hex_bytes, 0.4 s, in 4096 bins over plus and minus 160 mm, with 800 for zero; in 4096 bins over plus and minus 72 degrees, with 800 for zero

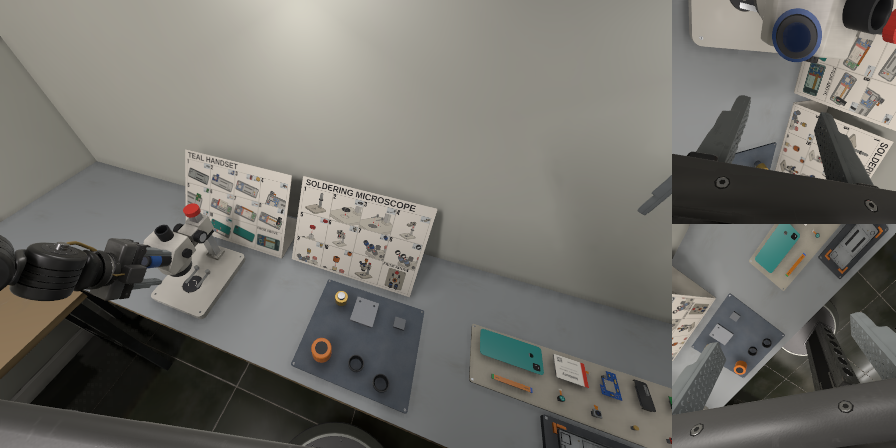R 447 256 211, 0 100 0, 55 0 -84, 110. L -407 546 351, 21 81 55, 29 -59 75, 58. Base. Head 7 48. Camera 1628, 0 75 66, 100 0 0

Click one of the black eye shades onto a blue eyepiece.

8008008008008008000003A48349DD8BB7FA8117A2800800800800800
